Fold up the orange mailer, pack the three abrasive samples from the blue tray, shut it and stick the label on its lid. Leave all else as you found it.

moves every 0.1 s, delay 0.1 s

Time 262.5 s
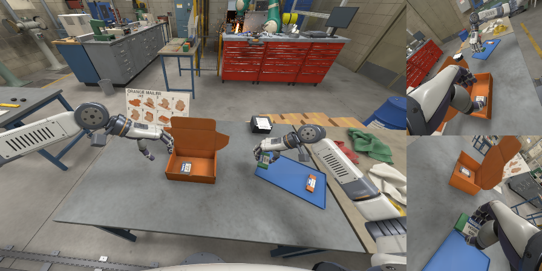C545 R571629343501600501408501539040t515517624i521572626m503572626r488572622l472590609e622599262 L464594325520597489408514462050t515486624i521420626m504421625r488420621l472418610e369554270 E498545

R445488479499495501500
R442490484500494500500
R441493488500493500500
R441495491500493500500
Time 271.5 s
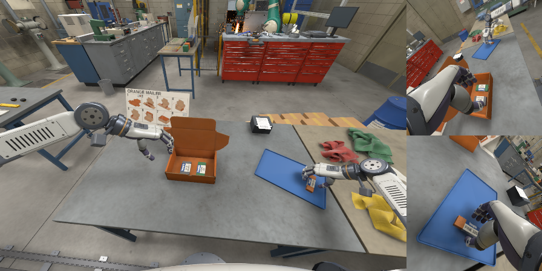C545 R636654327500600500422500562051t515514624i521580625m504580625r487580622l472582609e630595240 L464594325520597489408514462050t515486624i521420626m504421625r488420621l472418610e369554270 E498545

hold
hold
hold
Rt500505500i500495500m500495500r500495500l500495500
hold
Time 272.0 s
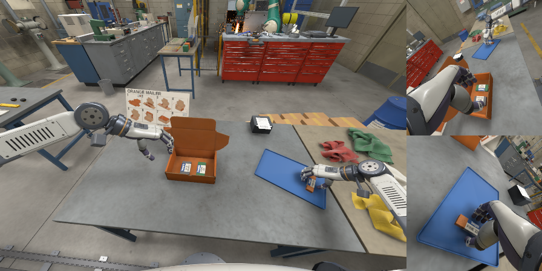C545 R636656327500600500422500562050t515514624i521580625m504580625r487580622l472582609e629596240 L464594325520597489408514462050t515486624i521420626m504421625r488420621l472418610e369554270 E498545

Rr500495500
Rt500504500i500496500m500496500r500495500l500495500
Ri500496500m500496500r500494500l500495500
Rt500503500i500496500m500496500r500495500l500495500
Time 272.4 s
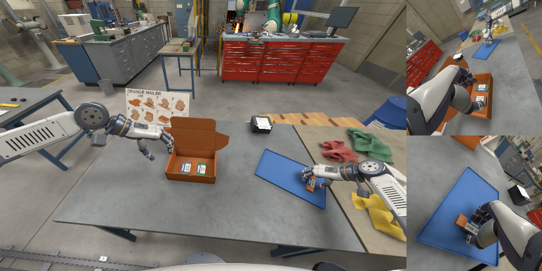C545 R636656327500600500422500562039t515520624i521574625m504573625r487573622l472575609e629596240 L464594325520597489408514462050t515486624i521420626m504421625r488420621l472418610e369554270 E498545

Rt500503500i500496500m500496500r500494500l500495500
Rt500503500i500496500m500496500r500494500l500495500
Rt500503500i500496500m500496500r500494500l500495500
Rt500504500i500496500m500496500r500499500l500495500
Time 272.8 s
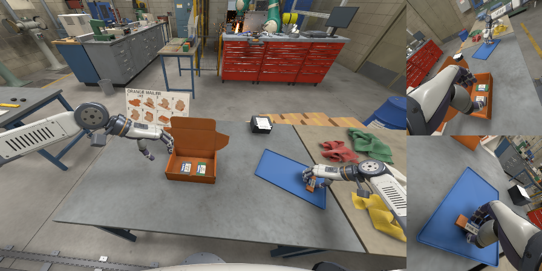C545 R636656327500600500422500562032t515523624i521569625m504569625r487567622l472570609e629596240 L464594325520597489408514462050t515486624i521420626m504421625r488420621l472418610e369554270 E498545

Rt500504500i500496500m500496500l500495500
Rt500499500i500496500m500496500l500494500
Ri500498500m500498500l500494500
Rt500507499m500499500r500498499l501500500
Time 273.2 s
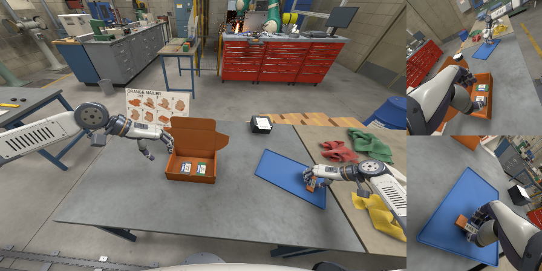C545 R636656327500600500422500562026t515524624i521565625m504565625r487566622l472563609e629596240 L464594325520597489408514462050t515486624i521420626m504421625r488420621l472418610e369554270 E498545

Rt501515497i499496499m500499499
Rt501520495i499493498m500498499r500497499
Rt501517495m500496498
Rt501517496i500490497m500494498l500499500
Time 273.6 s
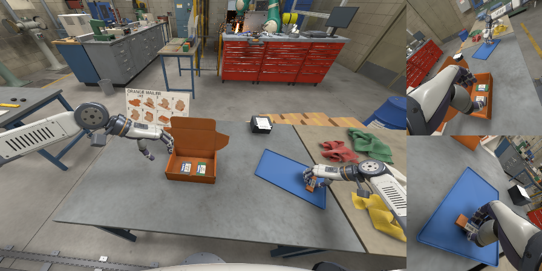C545 R636656327500600500422500562024t515527624i521565625m504565625r487565621l473563609e629596240 L464594325520597489408514462050t515486624i521420626m504421625r488420621l472418610e369554270 E498545

Rt501516496
hold
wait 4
R500498500
R501492500
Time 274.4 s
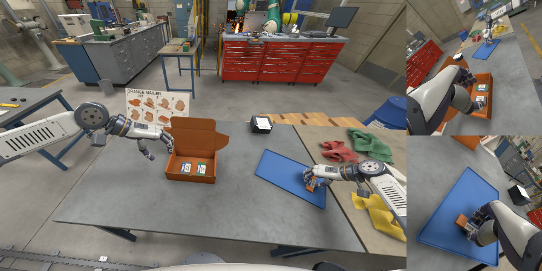C545 R636656327500600500422500562023t516527624i521565625m504565625r487564621l473562609e629596240 L464594325520597489408514462050t515486624i521420626m504421625r488420621l472418610e369554270 E498545

R501483500
R500472500e509485496
R500464500
R500460500
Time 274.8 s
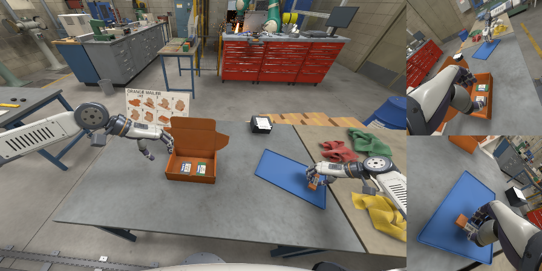C545 R636649327500600500422500562023t516527624i521565625m504565625r487564621l473562609e631593239 L464594325520597489408514462050t515486624i521420626m504421625r488420621l472418610e369554270 E498545

R500461500
R499474500
R500489500
R500499500t499517495
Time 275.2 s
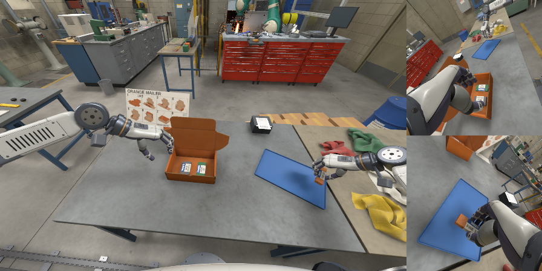C545 R636636327500600500422500562023t516527624i521565625m504565625r487564621l473562609e634587237 L464594325520597489408514462050t515486624i521420626m504421625r488420621l472418610e369554270 E498545

hold
hold
R479495500500498500500
R457490500500496500500
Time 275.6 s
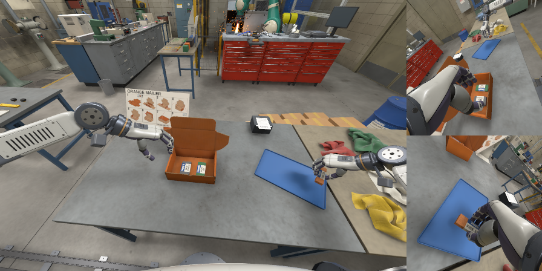C545 R636636327500600500422500562023t515527624i521565625m504565625r487564621l473562609e634587237 L464594325520597489408514462050t515486624i521420626m504421625r488420621l472418610e369554270 E498545

R443487500500495500500
R443487499500495500500e501499497
R443488499500495500500e501498501
R444488500500496501500e501498505
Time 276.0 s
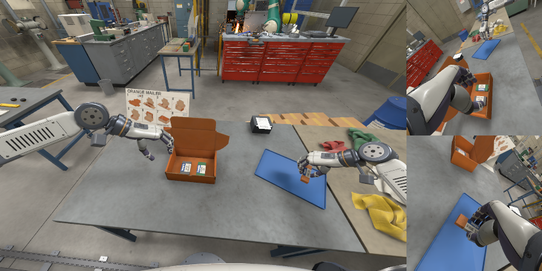C545 R614631327501600500418501557023t515527624i521565625m504565625r487564621l473562609e634587235 L464594325520597489408514462050t515486624i521420626m504421625r488420621l472418610e369554270 E498545

R444488500500496501500
R443487500500495501500
R443488500500494500500
R443490501500494501500
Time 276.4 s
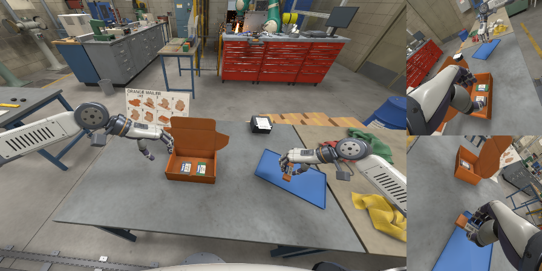C545 R595627327501600500415501552023t515527624i521565625m504565625r487564621l473562609e634586239 L464594325520597489408514462050t515486624i521420626m504421625r488420621l472418610e369554270 E498545

R443493503500494501500
R443495504500494501500
R443496504500493500500
R443496503501492500500
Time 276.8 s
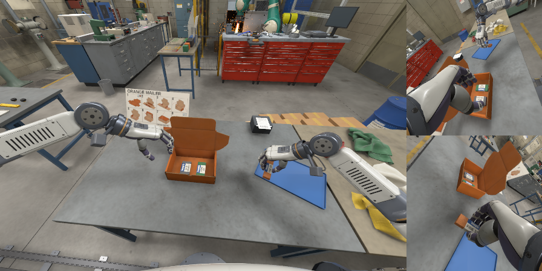C545 R569624328500600500410501544023t515527624i521565625m504565625r487564621l473562609e631590249 L464594325520597489408514462050t515486624i521420626m504421625r488420621l472418610e369554270 E498545

R442496504501492501500
R442497504500493501500
R442497504500493500500e464524538
R443497504500492500500e461521537
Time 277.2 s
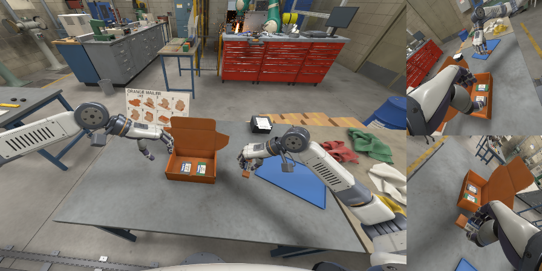C545 R547623330500600500406500534023t515527624i521565625m504565625r487564621l473562609e621600263 L464594325520597489408514462050t515486624i521420626m504421625r488420621l472418610e369554270 E498545

R444499507500492500500
R445503512500492501500
R448508518500493501500
R450511522500493500500
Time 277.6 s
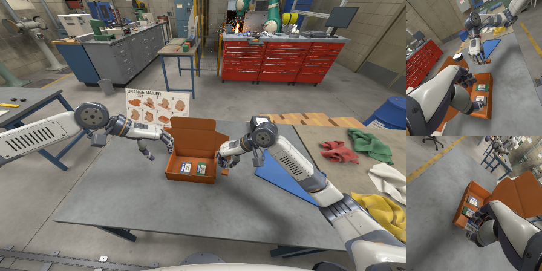C545 R527623333500600500403501525023t515527624i521565625m504565625r487564621l473562609e605607278 L464594325520597489408514462050t515486624i521420626m504421625r488420621l472418610e369554270 E498545

R450513525501493500500
R451514525501493500500
R457517522501493501500
R466521517501494501500
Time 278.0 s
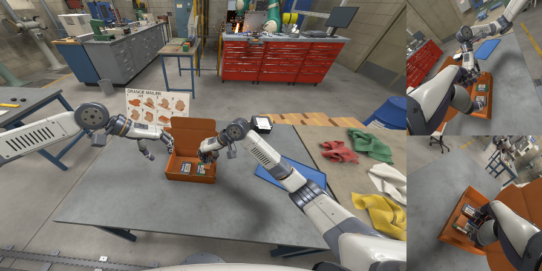C545 R505629343501600500401501514023t515527624i521565625m504565625r487564621l473562609e588609290 L464594325520597489408514462050t515486624i521420626m504421625r488420621l472418610e369554270 E498545

R480527511
R492532505
R499533501500500500500
R501531500
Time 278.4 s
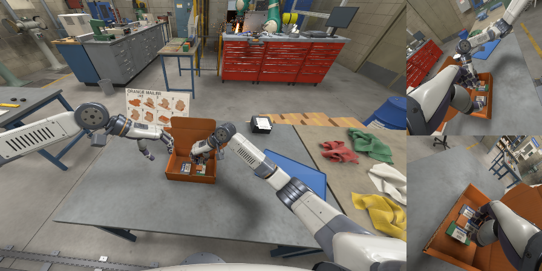C545 R498639347500600500401500510023t515527624i521565625m504565625r487564621l473562609e579610293 L464594325520597489408514462050t515486624i521420626m504421625r488420621l472418610e369554270 E498545

R500526499
R500521500
R500516500
R501513500
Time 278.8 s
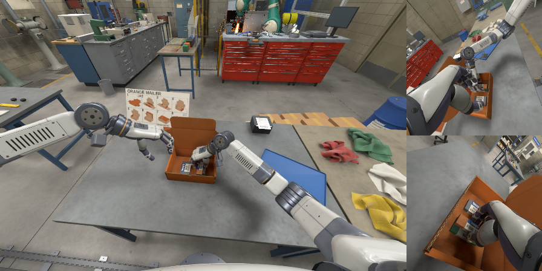C545 R498649347500600500400500510023t515527624i521565625m504565625r487564621l473562609e578613290 L464594325520597489408514462050t515486624i521420626m504421625r488420621l472418610e369554270 E498545

hold
R500502500
hold
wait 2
R500500500t500512497i500493498m500496499r500499500
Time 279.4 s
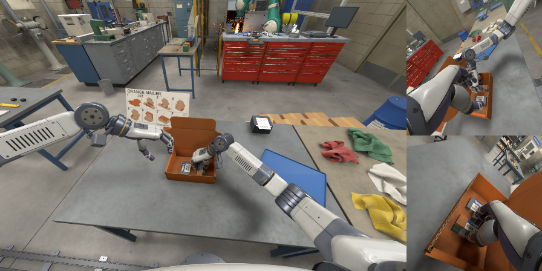C545 R498653347500600500401500510023t515527624i521565625m504565625r487564621l473562609e578614289 L464594325520597489408514462050t515486624i521420626m504421625r488420621l472418610e369554270 E498545

Rt500504499i500497499m500499499
Rt500499500i500501500m500501500r500501500l500501500
Rt500497500i500503500m500503500r500503500l500504500
Rt500496500i500505500m500505500r500506500l500506500
Rt500490500i500511500m500511500r500511500l500512500
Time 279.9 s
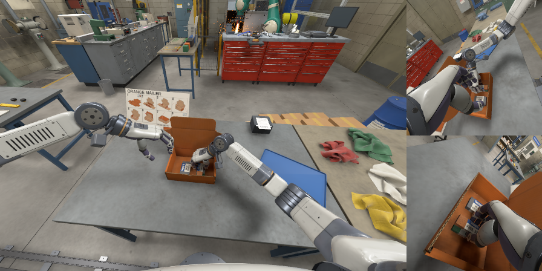C545 R498653347500600500401500510028t515524624i521567625m504567625r487566622l473564609e578614289 L464594325520597489408514462050t515486624i521420626m504421625r488420621l472418610e369554270 E498545

Rt500493500i500509500m500509500l500512500
Rt500496500l500510500
Ri500501500
hold
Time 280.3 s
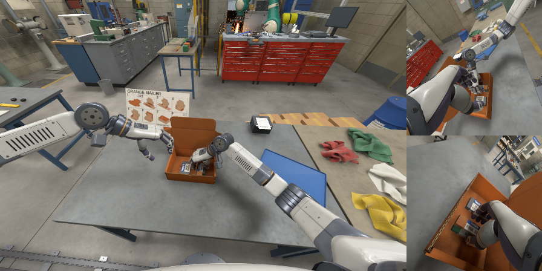C545 R498653347500600500401500510045t515517624i521577625m504576625r487576622l473577609e578614289 L464594325520597489408514462050t515486624i521420626m504421625r488420621l472418610e369554270 E498545

Rl500501500
hold
R500499500
R500493500
R500485500
R500477500
R500471500
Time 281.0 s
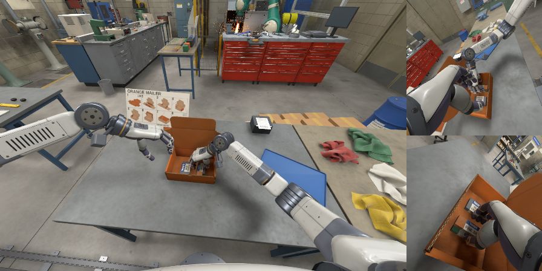C545 R498650347500600500401500510044t515517624i521576625m504577625r487577622l473579609e578613290 L464594325520597489408514462050t515486624i521420626m504421625r488420621l472418610e369554270 E498545

R500466500
R500466500
R500477500
R500490500
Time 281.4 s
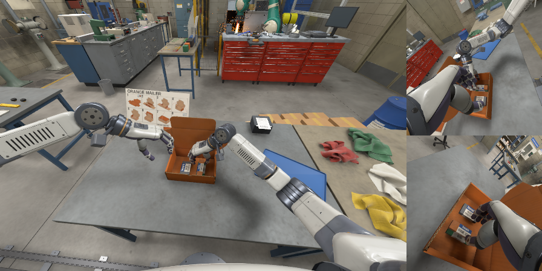C545 R498638347500600500401500510044t515517624i521576625m504577625r487577622l473579609e579610293 L464594325520597489408514462050t515486624i521420626m504421625r488420621l472418610e369554270 E498545

hold
hold
hold
R503487494499504501500t500489500i500511500m500511500r500511500l500511499 L504498506504495498500
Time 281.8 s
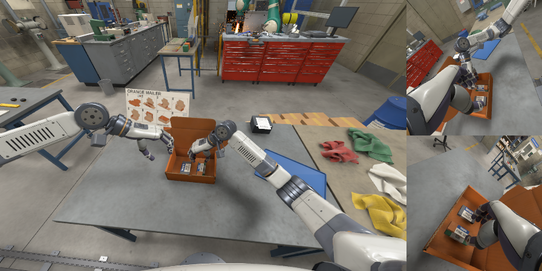C545 R498635347500600500401500510044t515517624i521576625m504577625r487577622l473579609e579609294 L464594325520597489408514462050t515486624i521420626m504421625r488420621l472418610e369554270 E498545

R507474487498509502500 L507497511508491497500
R512469479497514503500 L509496513510488496500
R514473474496517504500 L510495513510488496500
R515476471496519504500 L510495514510487495500
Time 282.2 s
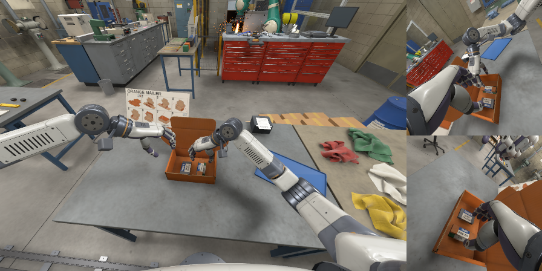C545 R501626341497600498403498523065t515507624i521587625m504587625r487587622l473589609e583609292 L466593329524597501414522454050t515486624i521420626m504421625r488420621l472418610e369554269 E498545

R515477472495520504500e516509480 L510495515510487495500
R515477477495520504500 L510496515510488496500
R515477483495519504500 L510496513510489496500
R515477493496519504500 L507497509507493497500
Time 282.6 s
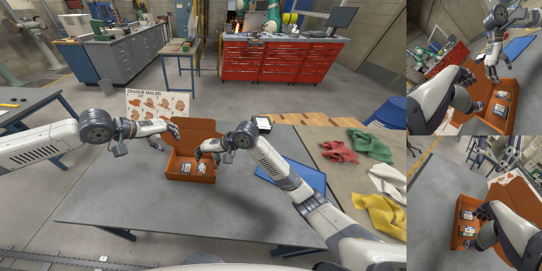C545 R506617331490599494413494549066t515506624i521587625m504587625r487587622l473589609e590613285 L470591336528594518425534444050t515486624i521420626m504421625r488420621l472418610e369554269 E498545

R515477501496519504500
R515477507496520504500 L500500501500499500500
R515477508495519504500
R516477509496519504500
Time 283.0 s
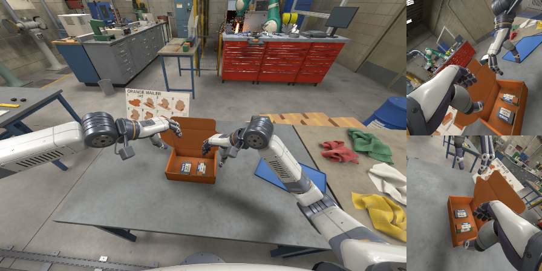C545 R512608331482598492429493571066t515506624i521587625m504587625r487587622l473589609e593613283 L472590337529593523428537442050t515486624i521420626m504421625r488420621l472418610e369555270 E498545

R516477509496519504500
R516477508496520504500
R515477509496520504500
R516477512496519505500
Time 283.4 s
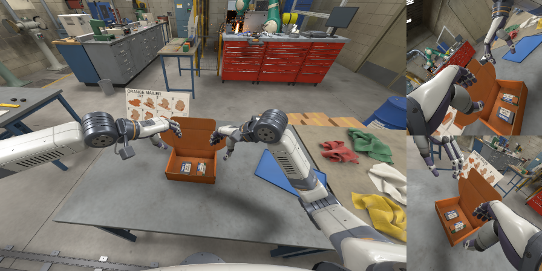C545 R518598335474596492451494587066t515506624i521587625m504587625r487587622l473589609e593611284 L472590337529593523428537441050t515486624i521420626m504421625r488420621l472418610e369555270 E498545

R518477518496519505500
R521477527496519504500
R524477536497519504500
R525477542497519504500
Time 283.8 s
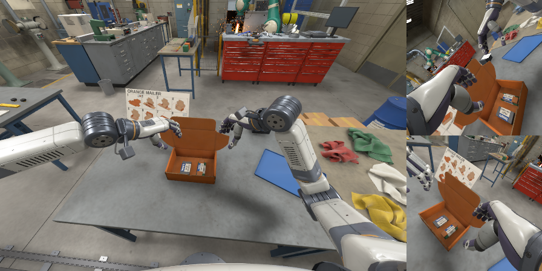C545 R525589343466594495476496597066t515506624i521587625m504587625r487587622l473589609e593607289 L472590337529593523428537441050t515486624i521420626m504421625r488420621l472418610e369555270 E498545

R526477545497520505500
R526477544497520505500
R524478541497518504500
R516485526498512502500
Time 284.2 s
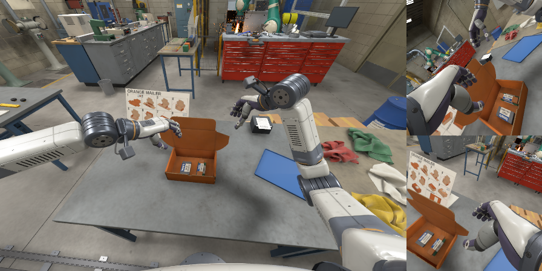C545 R536580361459591501503500600066t515506624i521587625m504587625r487587622l473589609e592601296 L472590337529593523428537441050t515486624i521420626m504421625r488420621l472418610e369555270 E498545

hold
R501500501
R500500500501500500500
hold
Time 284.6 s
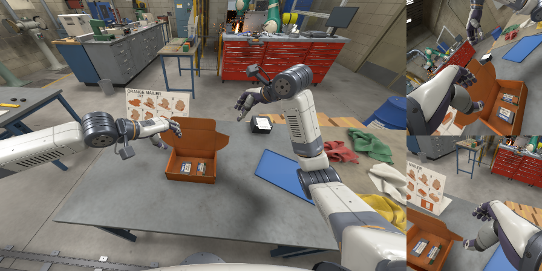C545 R538577365458591503510502599066t515506624i521587625m504588625r487587622l473589609e591597299 L472590337529593523428537441050t515486624i521420626m504421625r488420621l472418610e369555270 E498545

hold
Lt504498500i500496500m500499500
Lt530483498i501481498m500488502r499495501l500499499
Lt550460486i503458489m500464500r498480500l497491498
Lt549440469i504451480m501443489r497458493l493478492
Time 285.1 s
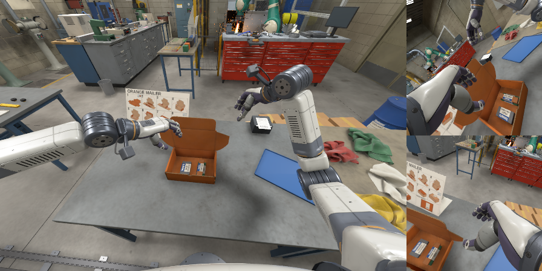C545 R538577365458591503510501599066t515506624i521587625m504588625r487587622l473589609e591597299 L472590337529593523428537441051t523483625i522415625m503418626r488419622l472418609e369555270 E498545

Lt521432456i504460478m501442477r496446480l490469484
Lt489443461m501461477r496457477l491471481
Lt488469476i501491492r498477483l495483486
Lt487487491i501494493m500494494r499491491l498492492
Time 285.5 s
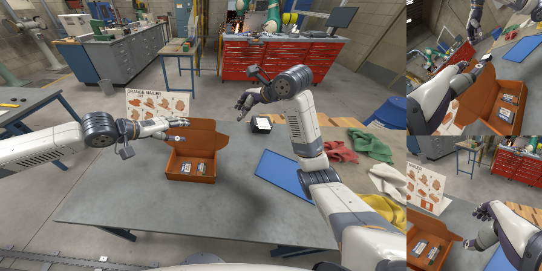C545 R538577365458591503510501599066t515506624i521587625m504588625r487587622l473589609e591597299 L472590337529593523428537441042t573418589i526365605m504358612r484370611l464392599e369555270 E498545

Lt494497499l499495495
L501503508501500499500
L503508522503500497500
L505512534504500496500i500499500m500500499
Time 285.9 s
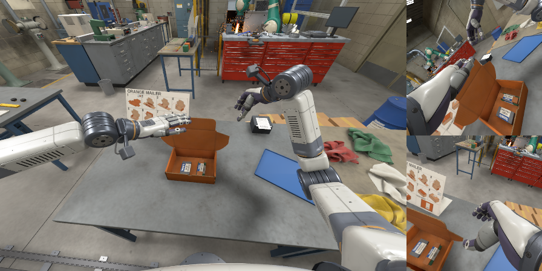C545 R538577365458591503510501599066t515506624i521587625m504588625r487587622l473589609e591597299 L472590338529593524428538442029t556396574i527357597m504347603r482355597l460377586e369555271 E498545

L506514539504500495500
L506515535503500495500e511506518
L504517526503500496500e510507514
R500500499 L502517513
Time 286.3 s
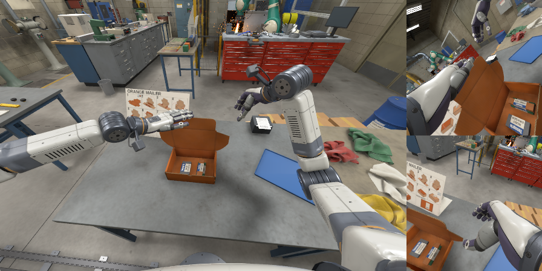C545 R538577365458591503510501599066t515506624i521587625m504588625r487587622l473589609e591597299 L474595352535589528431545444029t555396575i527356597m504347602r482355597l460377585e373559277 E498545

L500519501
L499518492
L498515485
L498512482
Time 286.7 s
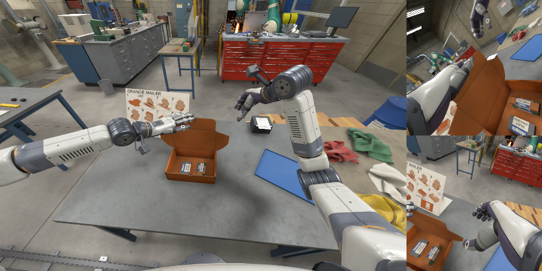C545 R538577365458591503510501599066t515506624i521587625m504588625r487587622l473589609e591597299 L475603354537588529431547445030t555396575i527356597m504347601r482355597l460377585e375562278 E498545

L498513480m500501502l500501501
L498516480m500501502l500501501
L498520482r500502502l500502502
L498524484496499502500m500504506r500503504l500503504
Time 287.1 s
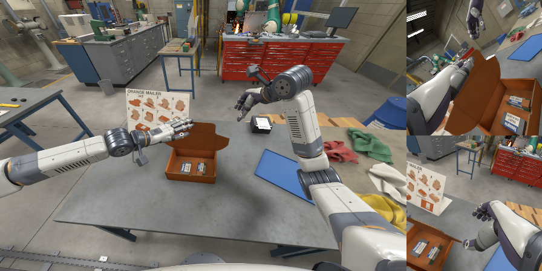C545 R538577365458591504510501599066t515506624i521587625m504588625r487587622l473589609e591597299 L474606347537587532432549446032t555396575i527356597m504342597r482353594l460374582e372566273 E498545

L497528486494499504500m500506508r501503504
L497531489491499507500m500508510r501506508l500505506
L496533492488499509500m500511514l500507509
L497529496486499511500m500511514r500508510l500508509
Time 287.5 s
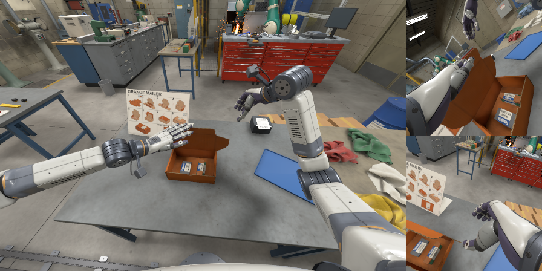C544 R538577366458591504510501599066t515506624i521587625m504588625r487587622l473589609e592597300 L473610342536587533431549446033t555396575i527356597m505340593r483350591l460372579e370570270 E498545

L498513499488500511500m499510510r499505506l500503503
L497504497489500512500m499507508r499503504l500499500
L497501497489500512500m499507507r499503503l500498498
L497502499490500511500r500504504
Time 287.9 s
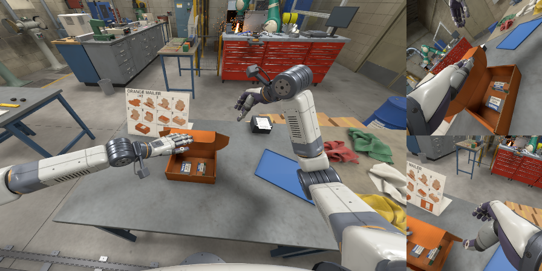C545 R538577365458591503510501599066t515506624i521587625m504588625r487587622l473589609e591597299 L472617339524595521426532441029t555396575i527356597m505348603r483356599l460379587e372567272 E498545

L498506502490500510500m499505505r500505505
L498507503492499508500r500502502l500501501
Lm499502502r499502501l500498497
L500499498500499499500r499502501
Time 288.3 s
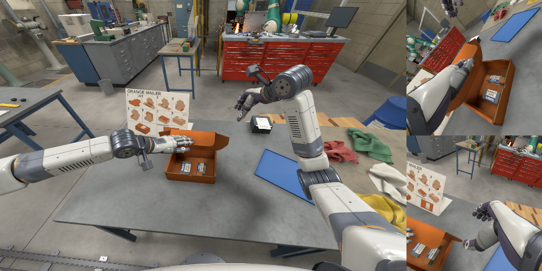C545 R538577365458591503510501599066t515506624i521587625m504588625r487587622l473589609e591597299 L470618338513599511423517438028t555396575i527356597m505350606r483357600l461380589e374565277 E498545

L500490494505500493500r499501501
L497481493507501490500m499500500r499502501l499497496e486494479
L492474494506502491500m499499499r499499499e485487478
L484468498503503495500m499499499r500498498
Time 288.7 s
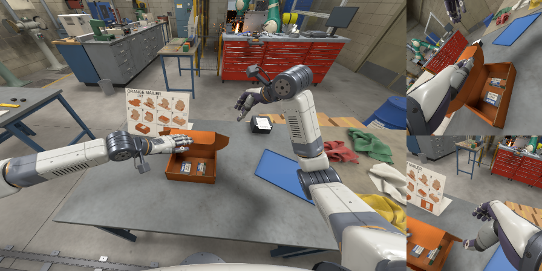C545 R538577365458591503510501599066t515506624i521587625m504588625r487587622l473589609e591597299 L470614337520597516425526440028t555396575i527356597m504350605r482358600l461380588e372564273 E498545

L476465503499504500500m500498498
L474467510495501501500m501498497r501498499
L478474517492495499500
L483481523491489496500m501499498
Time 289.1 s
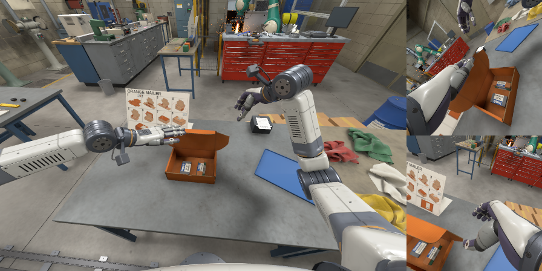C545 R538577365458591503510501599066t515506624i521587625m504588625r487587622l473589609e591597299 L462601338524596516423528442029t555396575i527356597m504348604r482355598l461379588e367556267 E498545

L486484527490485495500
L486486528490484495500m500499500
L486486528490483496500
L486487527490484496500
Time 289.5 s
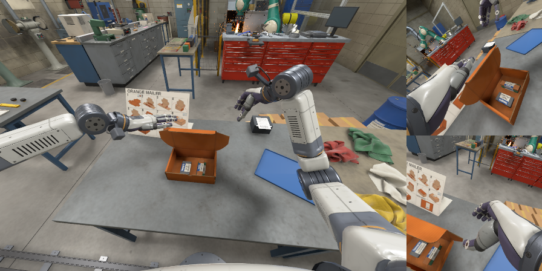C545 R538577365458591503510501599066t515506624i521587625m504588625r487587622l473589609e591597299 L456594347527596508437524426030t555396575i527356597m505347601r483355598l461379588e368554269 E498545

L486487528491484495500
L486486528491484495500e506492512
L486487528491483495500e507491513
L485486528490483496500
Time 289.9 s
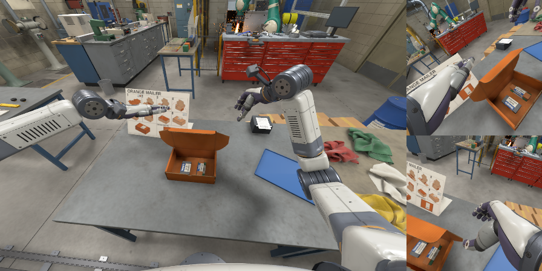C545 R538577365458591503510501599066t515506624i521587625m504588625r487587622l473589609e591597299 L451589358532595501456516412030t555396575i527356597m504346602r483355598l461379588e371553273 E498545

R500500500 L485487528490484496500
L486487528491484495500
L486487527491484495500
L489489521493487496500
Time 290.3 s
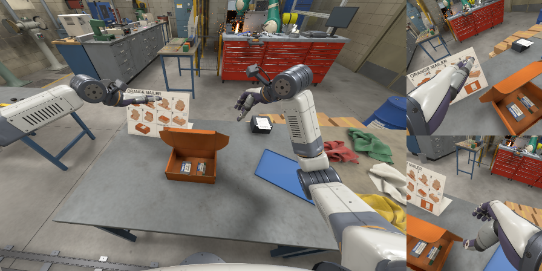C545 R538577365458591503510501599066t515506624i521587625m504588625r487587622l473589609e591597299 L446584369539592497478506403030t555396575i527356597m504346602r483355598l461379588e374550279 E498545

L494494511496493499500
L499499503499498500500
hold
hold
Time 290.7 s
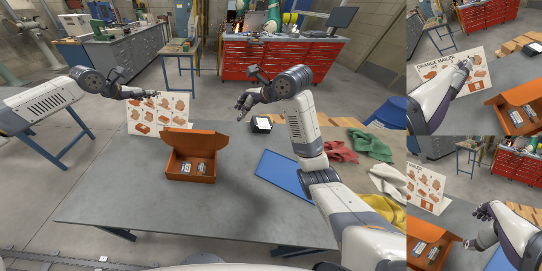C545 R538577365458591503510501599066t515506624i521587625m504588625r487587622l473589609e591597299 L443581374542591495489499401030t555396575i527356597m504346602r483355598l461379588e376548282 E498545

Lt501500500r499498498
Lt511508504i499505505m500503502
Lt523533520i497516515m500513511r500502502l500498497
Lt514562538i495526521m500529519r503516514l503503504
Lt481586545i495527519m500531517r505530521l507507507
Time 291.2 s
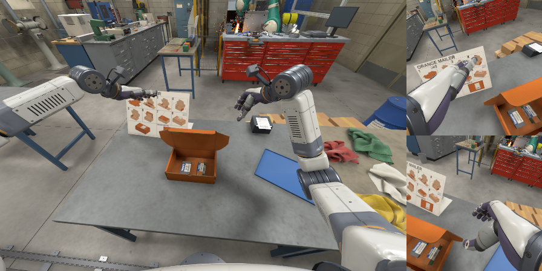C545 R538577365458591503510501599066t515506624i521587625m504588625r487587622l473589609e591597299 L443581374542591495489500401031t561400577i527359600m504348604r482354597l461379588e376548282 E498545

Lt442588532i497518511m500529512r504532518l510514513
Lt448559514i499514507m500519506l508512510
Lt465531500m500513503r501510503
Lt486511497l502504503
